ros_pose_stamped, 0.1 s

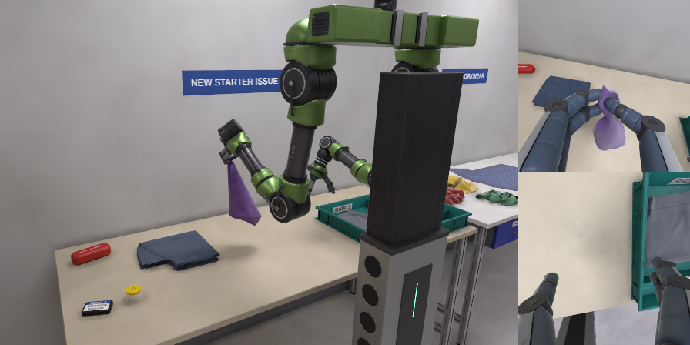R 507 -198 229, 5 -14 -99, 0 -99 14, 126, tips 0 -75 146, 12 74 146, -12 74 147. L 588 223 436, 75 0 -67, 6 -100 7, 0, tips 0 8 142, 12 -10 145, -12 -7 144. Base. Camera -768 883 815, 83 -49 -28, -51 -86 0
right_pose: {position: {x: 0.5072, y: -0.1983, z: 0.2289}, orientation: {x: 0.997, y: 0.000, z: 0.023, w: 0.072}}
right_gripper: {position: 0.1261}
right_thumb: {thumb_x: 0.0000, thumb_y: -0.0752, thumb_z: 0.1455}
right_index: {index_x: 0.0115, index_y: 0.0742, index_z: 0.1465}
right_middle: {middle_x: -0.0115, middle_y: 0.0743, middle_z: 0.1466}
left_pose: {position: {x: 0.5877, y: 0.2234, z: 0.4355}, orientation: {x: 0.912, y: 0.041, z: 0.408, w: 0.020}}
left_gripper: {position: 0.0000}
left_thumb: {thumb_x: 0.0000, thumb_y: 0.0082, thumb_z: 0.1425}
left_index: {index_x: 0.0115, index_y: -0.0097, index_z: 0.1453}
left_middle: {middle_x: -0.0115, middle_y: -0.0070, middle_z: 0.1442}
base: {forward: 0.0000, left: 0.0000, turn_left: 0.000}

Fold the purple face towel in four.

right_pose: {position: {x: 0.5091, y: -0.1997, z: 0.2279}, orientation: {x: 0.997, y: 0.000, z: 0.022, w: 0.071}}
right_index: {index_x: 0.0115, index_y: 0.0744, index_z: 0.1466}
right_middle: {middle_x: -0.0115, middle_y: 0.0742, middle_z: 0.1467}
left_pose: {position: {x: 0.5899, y: 0.2217, z: 0.4350}, orientation: {x: 0.912, y: 0.040, z: 0.407, w: 0.019}}
left_thumb: {thumb_x: 0.0000, thumb_y: -0.0055, thumb_z: 0.1360}
left_index: {index_x: 0.0115, index_y: 0.0035, index_z: 0.1398}
left_middle: {middle_x: -0.0115, middle_y: 0.0019, middle_z: 0.1400}
